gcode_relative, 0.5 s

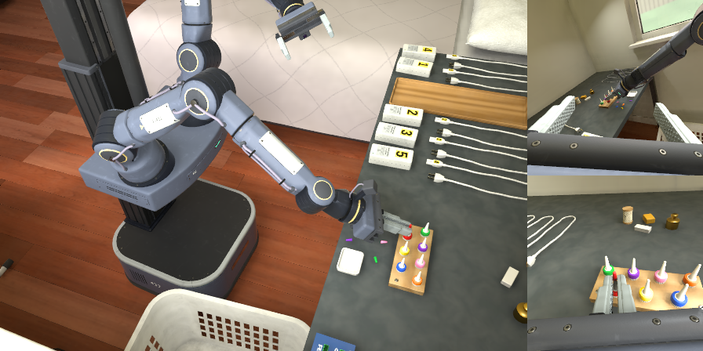R 795 -145 49, 85 30 -44, 33 -94 -1, 6. L 441 159 273, 61 -79 -11, -75 -53 -39, 110. Camera 814 -808 864, -34 61 -72, 90 43 -6

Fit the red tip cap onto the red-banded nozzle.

T1 G91 G1 X0.1 Y0.2 Z-2.8 A-0.2 B0.1 C0.0 S6.4
T2 G91 G1 X0.0 Y0.1 Z0.0
